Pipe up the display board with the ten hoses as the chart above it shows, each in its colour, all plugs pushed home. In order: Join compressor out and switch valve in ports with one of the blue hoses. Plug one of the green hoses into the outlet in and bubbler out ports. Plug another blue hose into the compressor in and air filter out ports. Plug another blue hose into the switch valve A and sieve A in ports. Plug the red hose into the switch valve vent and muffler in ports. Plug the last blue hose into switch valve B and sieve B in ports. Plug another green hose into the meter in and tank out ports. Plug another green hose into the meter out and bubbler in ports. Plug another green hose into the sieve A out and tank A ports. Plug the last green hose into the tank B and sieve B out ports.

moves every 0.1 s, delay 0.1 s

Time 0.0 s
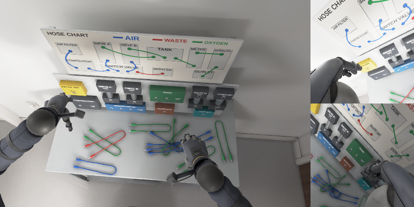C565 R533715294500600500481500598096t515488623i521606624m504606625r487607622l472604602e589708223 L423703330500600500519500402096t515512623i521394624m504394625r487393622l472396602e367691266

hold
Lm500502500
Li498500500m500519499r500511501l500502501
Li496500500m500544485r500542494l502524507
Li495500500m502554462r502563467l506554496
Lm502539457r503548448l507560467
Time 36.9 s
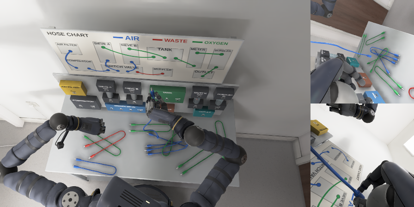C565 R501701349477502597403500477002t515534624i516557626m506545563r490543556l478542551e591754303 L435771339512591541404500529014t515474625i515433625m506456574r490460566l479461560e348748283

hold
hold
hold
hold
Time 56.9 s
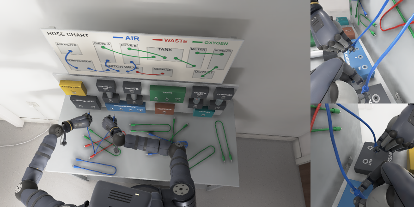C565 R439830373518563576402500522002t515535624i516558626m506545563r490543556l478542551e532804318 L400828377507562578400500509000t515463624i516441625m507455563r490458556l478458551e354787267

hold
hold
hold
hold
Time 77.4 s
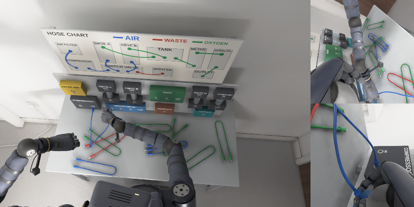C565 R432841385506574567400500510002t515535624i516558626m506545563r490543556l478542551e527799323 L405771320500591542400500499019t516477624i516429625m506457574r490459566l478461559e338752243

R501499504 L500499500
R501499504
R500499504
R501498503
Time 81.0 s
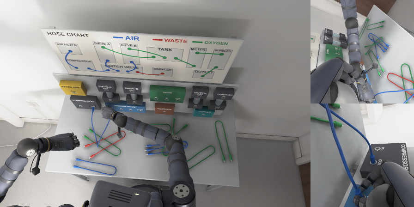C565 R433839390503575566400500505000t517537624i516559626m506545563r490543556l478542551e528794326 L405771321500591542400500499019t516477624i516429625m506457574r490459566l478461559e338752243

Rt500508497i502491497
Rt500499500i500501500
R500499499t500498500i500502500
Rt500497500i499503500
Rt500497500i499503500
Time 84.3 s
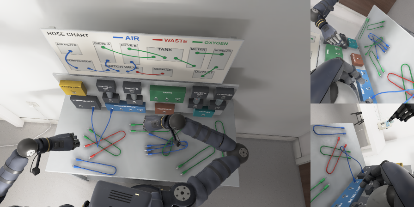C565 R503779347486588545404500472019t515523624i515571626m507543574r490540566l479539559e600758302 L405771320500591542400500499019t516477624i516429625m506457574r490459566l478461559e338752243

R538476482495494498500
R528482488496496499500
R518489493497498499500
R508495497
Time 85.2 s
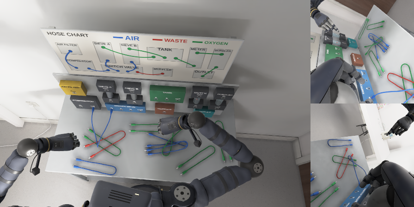C565 R516771340486591539406500466019t515523624i515571626m507543574r490540566l479539559e606752292 L405771320500591542400500499019t516477624i516429625m506457574r490459566l478461559e338752243

B500500482
L501500500 B500500468
B500500456
R502500500 B500500445
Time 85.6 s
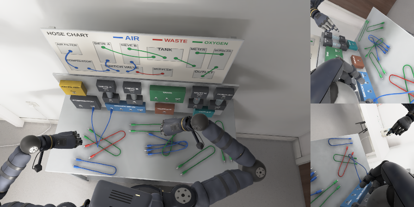C565 R523771338488591540404500472019t515523624i515571626m507543574r490540566l479539559e611752281 L411771325503591542400501506019t516477624i516429625m506457574r490459566l478461559e339752255

R502500499 L502500500 B500500436
L501500500500501500500 B500500430
B500500426
B500500424
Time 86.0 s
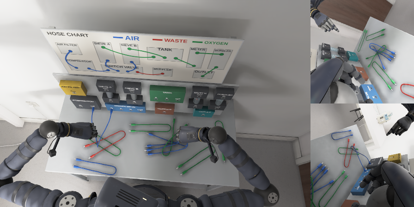C565 R541771329495591542401500488019t515523624i515571626m507543574r490540566l479539559e617752260 L428771335510591541403500523019t516477624i516429625m506457574r490459566l478461559e345752275

B500500424
B500500427
B500500433
B500500440
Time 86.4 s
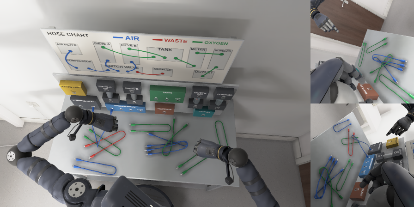C565 R563771310506591542401500513019t515523624i515571626m507543574r490540566l479539559e620752221 L456771345520591537412500547019t516477624i516429625m506457574r490459566l478461559e362752310

B500500450
B500500461
B500500473
R499500501 B500500486
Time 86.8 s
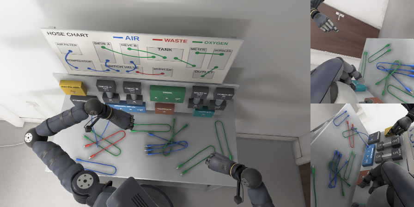C565 R573771298511591541403500526019t515523624i515571626m507543574r490540566l479539559e618752206 L471771346524591534418500558019t516477624i516429625m506457574r490459566l478461559e371752322

R499500502500499500500 L498500500
hold
R499500500500500500500
hold
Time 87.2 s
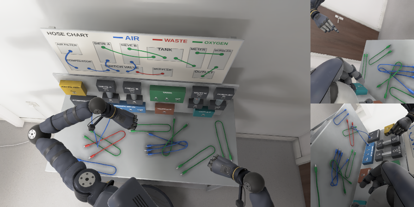C565 R574771296512591540404500528019t515523624i515571626m507543574r490540566l479539559e617752204 L473771347525591533420500560019t516477624i516429625m506457574r490459566l478461559e373752325

hold
R500501500i500498500
R498505505501501500500t500503499i500496499
R496511511502502499500t501513498i502486497m500500498r500500498l500500499
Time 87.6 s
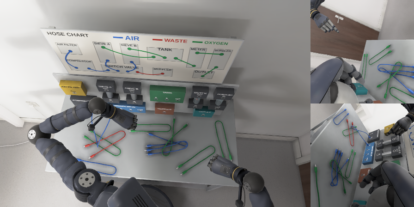C565 R574771296512591540404500528019t515523624i515570626m507543574r490540566l479539559e617752203 L473771347525591533420500560019t516477624i516429625m506457574r490459566l478461559e373752324

R492521520504504499500t500504499i500496499m499500500r499500500l500500501
R489529528505506498500t501512497i502488497m500500498r500500499l500500499
R487537535507508497500t500495502i499506502m500500501r500500501l500500501
R486542540508509497500r500500501
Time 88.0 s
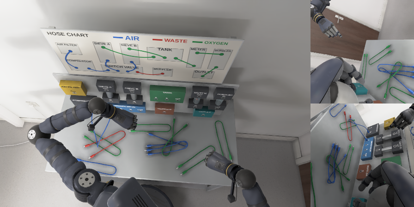C565 R571780305516588544406500534005t516532622i516560624m506543573r490540565l479539559e618756209 L473771347525591533420500560019t516477624i516429625m506457574r490459566l478461559e373752324

R484544542508509497500t499493502
R483545542508509496500
R483545543509509496500
R483545543509509496500
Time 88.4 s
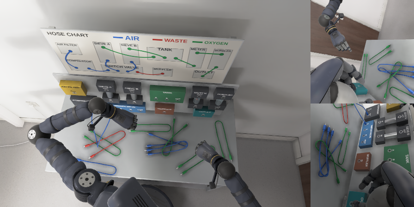C565 R565801325528582551412500547013t515527625i515567626m506543574r490540566l479539560e615774227 L473771347525591534420500560019t516477624i516429625m506457574r490459566l478461559e373752324

R484545543508509495500
R484545543508509495500
R483545543508509494500
R483546543507509494500
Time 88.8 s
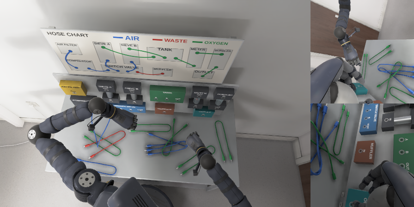C565 R558820344539573555419500558014t515527624i515567626m506543574r490540566l479539560e603792242 L473771347525591534420500560019t516477624i516429625m506457574r490459566l478461559e373752324

R484546543507510494500
R484545542507510494500
R485540538507508494500
R487534532505506495500
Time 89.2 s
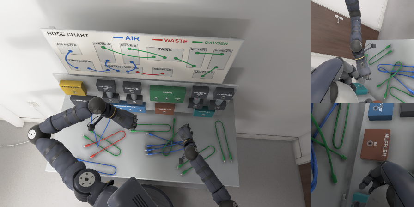C565 R552836360552565555427500568014t515527624i515567626m506543574r490540566l479539560e589805251 L473771347525591534420500560019t516477624i516429625m506457574r490459566l478461559e373752324

R491525523504505497500
R495516515503503498500
R498508507
R500502502501501499500
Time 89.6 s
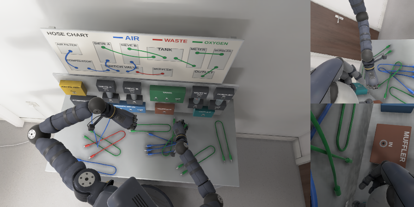C565 R548847370559560555432500573014t515527624i515567626m506543574r490540566l479539560e575812257 L473771347525591533420500560019t516477624i516429625m506457574r490459566l478461559e373752324

hold
hold
hold
hold
R501500500
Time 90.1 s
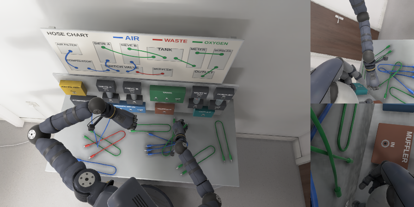C565 R548848371560559555433500574014t515527624i515567626m506543574r490540566l479539560e574812257 L473771347525591533420500560019t516477624i516429625m506457574r490459566l478461559e373752324

hold
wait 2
R502505501
R503511502500501500500
R505518504
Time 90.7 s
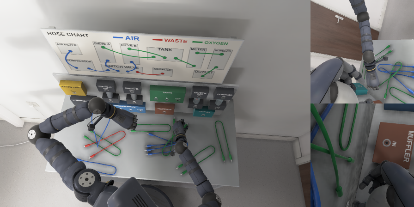C565 R549850372560559554433500574014t515527624i515567626m506543574r490540566l479539560e573813257 L473771347525591533420500560019t516477624i516429625m506457574r490459566l478461559e373752324

R505522505499502500500
R504522504
R502518502
R501512500
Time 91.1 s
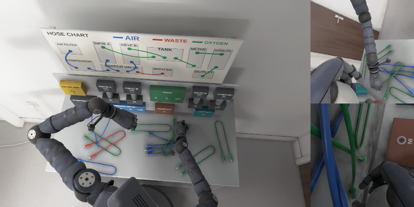C565 R551859373561559553434501575014t515527624i515567626m506543574r490540566l479539560e569814258 L473771347525591533420500560019t516477624i516429625m506457574r490459566l478461559e373752324

R501506500
R501503500
hold
hold
R499502499t500506500i500494500
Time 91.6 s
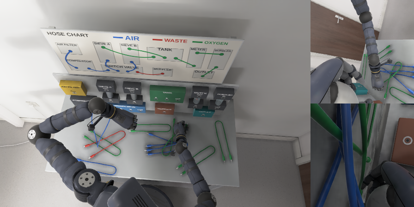C565 R551861373561559553434500575014t515527624i515567626m506543574r490540566l479539560e568815258 L473771347525591533420500560019t516477624i516429625m506457574r490459566l478461559e373752324

R499503499501500500500
Rt501506500i501493500
Rt501505500i501492499
Rt500505500i501491499
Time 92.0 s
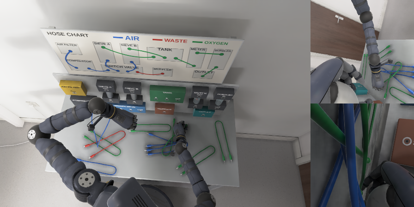C565 R551861373561558554434499575006t514533625i515563626m506543574r490540566l479539560e567815258 L473771347525591533420500560019t516477624i516429625m506457574r490459566l478461559e373752324

Rt500505500i501492500
Rt501506498i501492497l500500499
R501502499t502518493i503481492m500500498r500500498l500500498
R501499499t504528487i506471485m500500497r500500497l501500497
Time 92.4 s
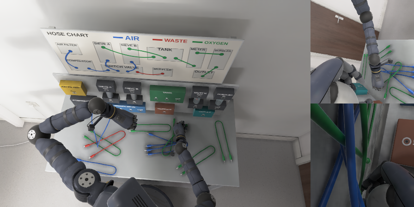C565 R551861373561558554434499575002t515535625i515559627m506543574r490540566l478539559e567815258 L473771346525591533420500560019t516477624i516429625m506457574r490459566l478461559e373752324

R501494499t504530486i506469484m500500497r500500497
R500485500t503526488i505473486m500500497r500500497l501501497e510494502
R500476500t502518493i503480492m500500497r500500497
R500464500t502513496i502486495m500500497r500500497l500500498
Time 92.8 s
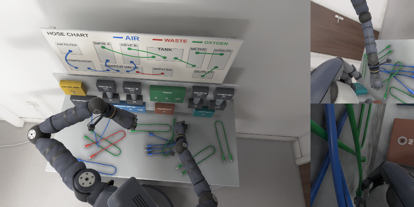C565 R551855373561558553434500575000t515535624i516558626m506544569r490540561l479540555e571813258 L473771347525591533420500560019t516477624i516429625m506457574r490459566l478461559e373752324

R499456498501500499500m500500497r500500497l500500498
R498449494502497498500t502516495i503484494m500500497l500501498
R496446488502493498500m500500497r500501497l500501498
R493445480502488498500t503519493i503481492m500500497l500501498
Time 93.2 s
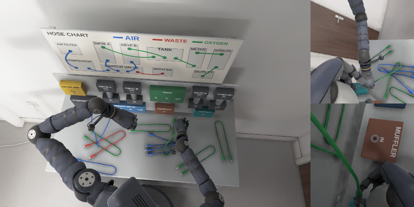C565 R550834371559556558431499572001t515535624i516558626m506544566r490540558l478541553e580808258 L473771347525591533420501560019t516477624i516429625m506457574r490459566l478461559e373752324

R491447472502483498500t503522491i504478490
R489448465502479498500t503525490i504475489m500501498r500501499l500501499
R487449461502477498500t504527488i506473487
R486450459502476499500t504530486i506470485r499502499e543456481
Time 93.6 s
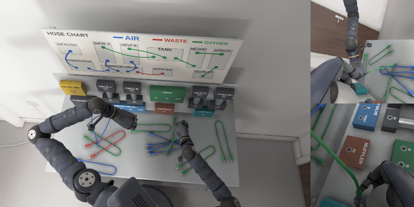C565 R545814359545552572415500553001t515535624i516558626m507545563r490541557l478542551e592800253 L473771347525591533420501560019t516477624i516429625m506457574r490459566l478461559e373752324

R486451460502475499500
R486451460502475499500
R486451461502475500500
R487451463503476500500
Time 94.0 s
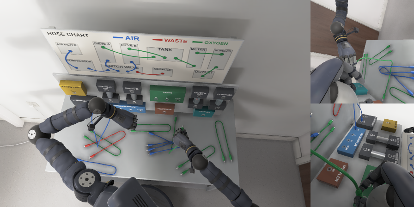C565 R537790340513548587401501515000t515536624i516558626m507545563r490543556l478542551e612775243 L473771347525591533420501560019t516477624i516429625m506457574r490459566l478461559e373752324

R489450466503478500500
R492446473505483501500
R495441482507488502500
R500436492509495501500
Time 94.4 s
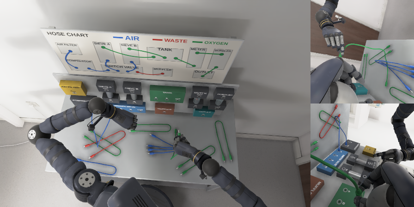C565 R532767328490541590401500489000t515536624i516558626m507545563r490543556l478542551e618757235 L473771347525591533420500560019t516477624i516429625m506457574r490459566l478461559e373752324

R504432500511502501500
R507430506513506502500t503527488i505472486
R508429508514508501500t503519493i504480492r500501499l500500499e499477507
R508429509514509501500e497474511
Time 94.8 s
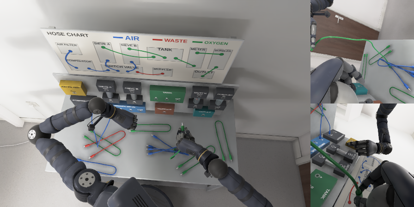C565 R535741329494527596400500494001t515536624i517558626m507545563r490543556l478542551e618750235 L473771347525591533420500560019t516477624i516429625m506457574r490459566l478461559e373752324

R508429509514509500500t503522491i501476489e497476513
R507436508512508500500t506524490i497474487l501500500e496479514
R506445507511507500500t509526488i499470484e496480511
R505460505508505500500t511528487e496484508
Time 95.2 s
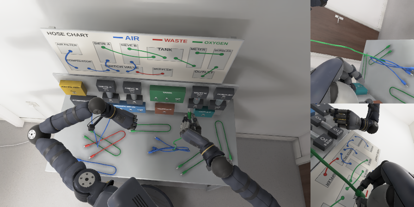C565 R539709333508507599400500508000t513536624i516558626m507545563r490543555l478542550e616738242 L473771347525591533420500560019t516477624i516429625m506457574r490459566l478461559e373752324

R504474503505504499500t509530486i506471485e497492508
R502487501503502499500t507530486e498495504
hold
Rt504527488i505473487
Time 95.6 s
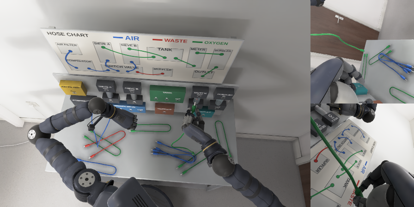C565 R540701334511502599401500511001t517536624i516558626m507545563r490543555l478542550e616735243 L473771347525591533420500560019t516477624i516429625m506457574r490459566l478461559e373752324

Rt503520493i504481492
Rt502514495i502486495
hold
hold
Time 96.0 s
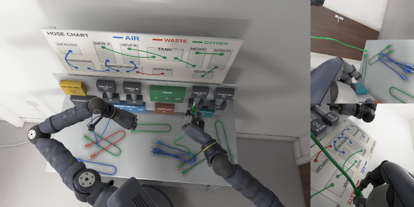C565 R540701334511502599401500511002t516535624i516558626m507545563r490543555l478542550e616735243 L473771347525591533420500560019t516477624i516429625m506457574r490459566l478461559e373752324

hold
hold
hold
hold
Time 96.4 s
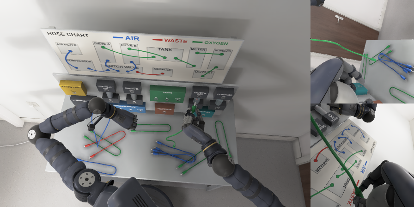C565 R540701334511502599401500511002t516535624i516558626m507545563r490543555l478542550e616735243 L473771347525591533420500560019t516477624i516429625m506457574r490459566l478461559e373752324

hold
hold
hold
hold
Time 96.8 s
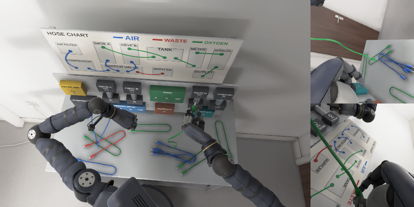C565 R540701334511502599401500511002t516535624i516558626m507545563r490543555l478542550e616735243 L473771347525591533420500560019t516477624i516429625m506457574r490459566l478461559e373752324

hold
hold
hold
hold
